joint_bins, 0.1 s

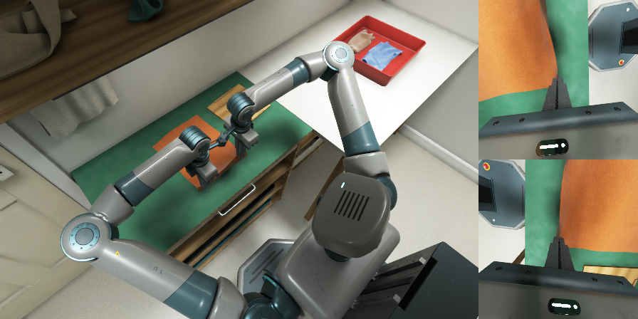R joints 117 31 -103 116 111 -81 -9, 505 -105 43, 1 0 -100, 100 -1 1, 3. L joints 108 28 -90 115 107 -91 -3, 499 78 43, 0 1 -100, -100 1 0, 2. Torso joints 457. Base. Camera 101 275 903, 38 -36 -85, -68 -74 0

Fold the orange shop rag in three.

130 127 129 124 128 126 125 11 130 128 130 124 128 126 125 6 128 128 128 128
